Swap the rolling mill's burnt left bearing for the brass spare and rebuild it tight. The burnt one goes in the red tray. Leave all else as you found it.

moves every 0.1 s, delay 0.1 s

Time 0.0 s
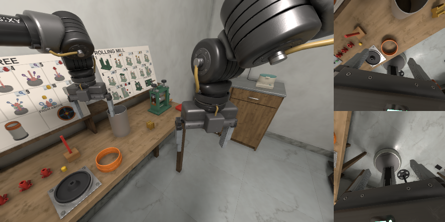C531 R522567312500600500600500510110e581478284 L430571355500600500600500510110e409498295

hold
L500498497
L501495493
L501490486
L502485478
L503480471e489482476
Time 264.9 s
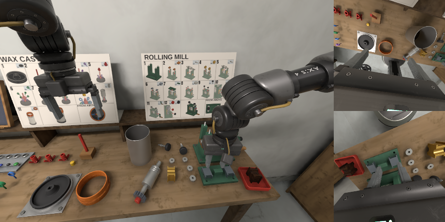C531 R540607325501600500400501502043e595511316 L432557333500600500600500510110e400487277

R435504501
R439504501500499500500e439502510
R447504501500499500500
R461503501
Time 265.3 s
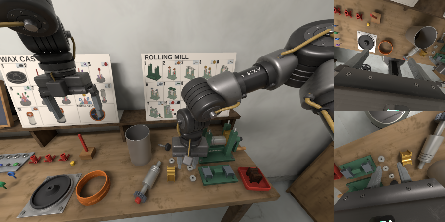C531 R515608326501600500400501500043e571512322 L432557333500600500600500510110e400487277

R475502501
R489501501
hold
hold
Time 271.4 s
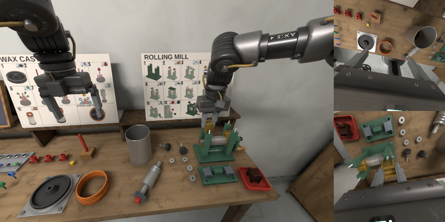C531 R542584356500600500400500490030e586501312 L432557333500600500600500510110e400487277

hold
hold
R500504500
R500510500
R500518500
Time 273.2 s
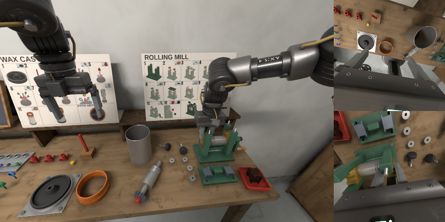C531 R542600356500600500400500490030e588510318 L432557333500600500600500510110e400487277

hold
hold
R500498500
R500494500
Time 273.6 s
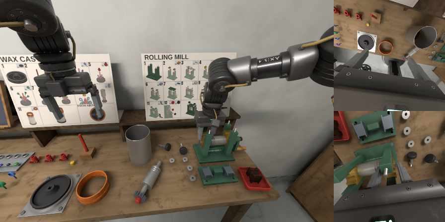C531 R542600356500600500400500490043e588510318 L432557333500600500600500510110e400487277

R500487500
R500479499
R498467498500500500513
R494454496
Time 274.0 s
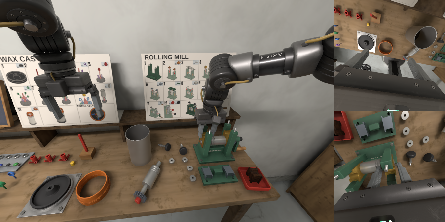C531 R542595356500600500400500490043e587506315 L432557333500600500600500510110e400487277

R485453491
R473462484
R461481478500501500500e476486494
R451501473500503500500e473495502
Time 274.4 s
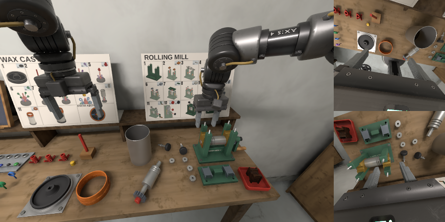C531 R537580353500600501400500490056e583499311 L432557333500600500600500510110e400487277

R446517470500507500500e470504510
R446527469499513500500e468512516
R448533470499517500500e465518518
R449536471500519501500e462521518
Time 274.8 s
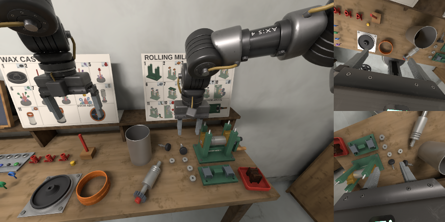C531 R517584341501600501400501499056e572499313 L432557333500600500600500510110e400487277

R449538470500519501500
R451537471500519501500
R453538472500518500500
R458536476500516500500
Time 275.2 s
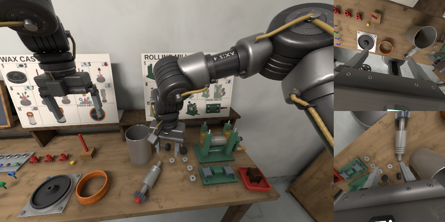C531 R497598330500600500403500525056e556508320 L432557333500600500600500510110e400487277

R468531482500512501500
R479524488
R490515494500502501500
hold
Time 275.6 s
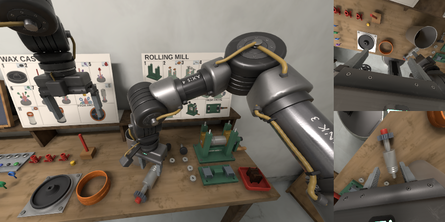C531 R484610322500600500409500540056e542517323 L432557333500600500600500510110e401487277

R500502500
hold
hold
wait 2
R500503500
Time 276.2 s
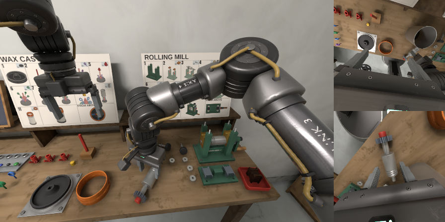C531 R483612322500600500409500541056e541519323 L432557333500600500600500510110e400487277

R500507500
R500514500
R501519500e494510503
R501523500
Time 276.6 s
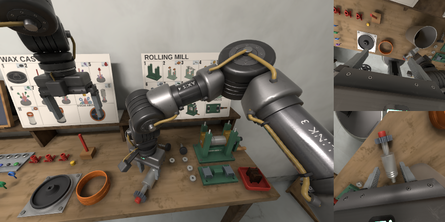C531 R483615322500600500409500541056e540520324 L432557333500600500600500510110e400487277

R500522500
R500518499
R500514500
R500509500
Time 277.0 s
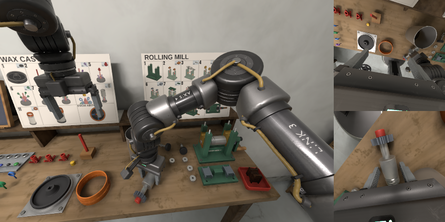C531 R483623322500600500409500541056e538526326 L432557333500600500600500510110e400487277

R500506500
hold
hold
hold
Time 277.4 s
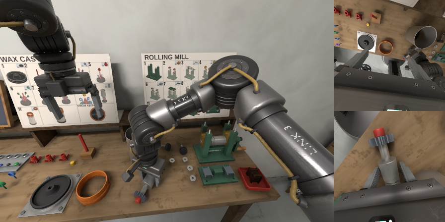C531 R483626322500600500409500541056e538528327 L432557333500600500600500510110e400487277

R500500500500500500460
R500500500500500500460
R500500500500500500460
R500500500500500500460
R500500500500500500490
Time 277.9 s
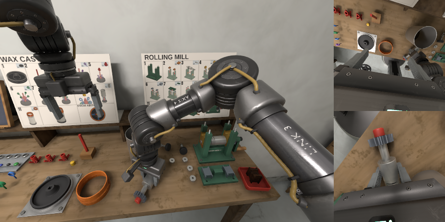C531 R483626322500600500409500541041e538528326 L432557333500600500600500510110e400487277

R500500500500500500490
R500500500500500500490
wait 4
R500494500
R501486500500499500500
R503469501500495500500
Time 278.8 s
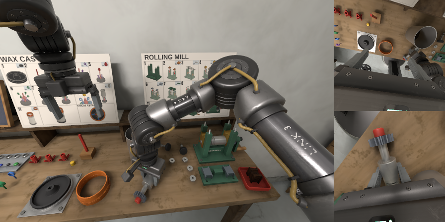C531 R483625322500600500409500541041e538527326 L432557333500600500600500510110e400487277

R507453502500489500500
R515439506500478500500
R525436511500467500500e533452481
R536440517500460500500e541454479
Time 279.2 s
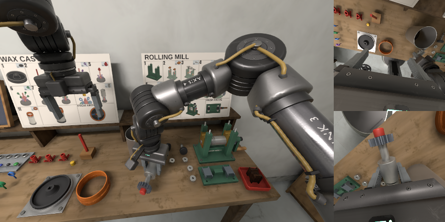C531 R487608324500600500402500521041e543517323 L432557333500600500600500510110e401487277

R544448521500457500500e545461479
R550455524500457500500e548468480
R554460525500457500500e547472479
R557465526500457500500e546477479
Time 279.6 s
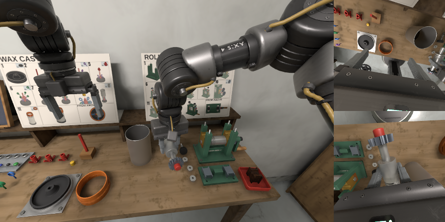C531 R504590332500600500407500464041e560502315 L432557333500600500600500510110e400487277

R557470527500458500500e541482479
R559473528501458500500e538485479
R561476529501457500500e535488481
R562480529500457500500e533496488
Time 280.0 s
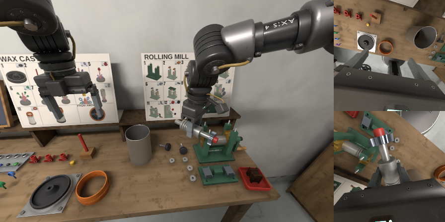C531 R526579342500600500441500419041e577495308 L432557333500600500600500510110e400487277

R562485529500458500500e531503494
R557496527500462500500e528509499
R550506524501467499500
R536518517501477499500e520518509
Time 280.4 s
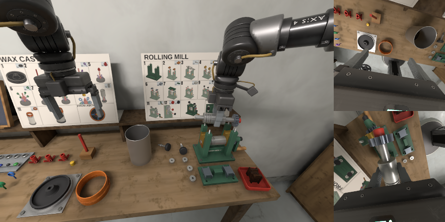C531 R552577354499600500497500400041e591497305 L432557333500600500600500510110e400487277

R522526510501486499500e517522513
R510528504500494500500e512521513
R503522501e505513509
R500511499500500500500e502506504
